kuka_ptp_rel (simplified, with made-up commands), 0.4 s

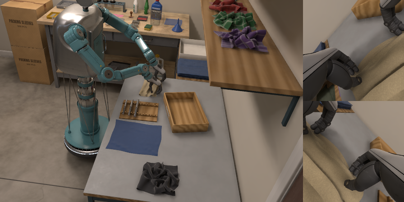R joints 43 10 -53 72 11 -64 45, 558 -69 816, -3 0 -100, 100 7 -3, 25, tips 15 26 125, 21 66 126, 4 65 125. L joints 62 19 -84 69 30 -54 63, 573 95 816, -4 0 -100, -100 7 4, 14, tips 15 -31 124, 21 -59 125, 4 -61 125. Torso joints 364. Base. Camera 683 -1730 1960, -7 80 -59, 99 13 6

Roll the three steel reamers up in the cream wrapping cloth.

R: PTP_REL {A1 0.99, A2 -0.88, A3 0.29, A4 -2.33, A5 0.91, A6 0.60, A7 -0.94}
R: GRIP(10.5)
R: SET_thumb({thumb_x 0.1, thumb_y 5.0, thumb_z -1.9})
R: SET_index({index_x -0.1, index_y -5.1, index_z -2.1})
R: SET_middle({middle_x 0.0, middle_y -2.3, middle_z -1.0})
L: PTP_REL {A1 0.45, A2 -1.16, A3 0.21, A4 -2.41, A5 1.64, A6 0.43, A7 -1.76}
L: GRIP(0.0)
L: SET_thumb({thumb_x -0.1, thumb_y -5.5, thumb_z -0.6})
L: SET_index({index_x -0.7, index_y 4.8, index_z -0.1})
L: SET_middle({middle_x 0.1, middle_y 3.1, middle_z -0.3})
